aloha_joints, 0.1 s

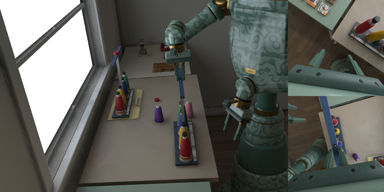R joints 53 30 -45 106 114 -138 -122, 451 -147 340, 9 16 -98, 77 -64 -3, 17. L joints 59 38 -88 104 67 -79 -104, 446 140 175, 32 -11 -94, -33 -94 -1, 70. Torso joints 517. Base. Camera 1329 859 936, -50 -74 -45, -80 60 -11
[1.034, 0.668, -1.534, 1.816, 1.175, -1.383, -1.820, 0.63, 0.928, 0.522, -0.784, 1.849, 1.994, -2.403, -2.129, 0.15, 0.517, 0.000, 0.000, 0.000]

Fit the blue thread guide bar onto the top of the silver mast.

[1.034, 0.669, -1.534, 1.816, 1.175, -1.383, -1.820, 0.63, 0.900, 0.515, -0.774, 1.846, 1.959, -2.393, -2.151, 0.09, 0.517, 0.000, 0.000, 0.000]
